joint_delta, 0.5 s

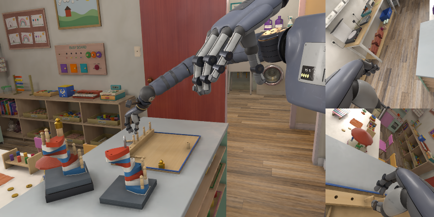R joints 68 70 -95 68 50 -50 82, 534 -642 108, 0 -1 -100, 50 -87 1, 19, tips 15 30 125, 24 64 126, 7 64 125, -10 40 66, -22 40 59. L joints 97 47 -67 114 72 -98 61, 519 178 465, 0 0 -100, -100 0 0, 96, tips 15 12 123, 21 -106 124, 4 -106 125, -13 -107 122, -28 -104 102. Torso joints 794. Base. Camera 760 546 541, -30 -92 -26, -95 32 -5

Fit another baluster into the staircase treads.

R463469498453493538518490t500505500i500494500m500496500r499500500l500500500 L500500500501500500500500
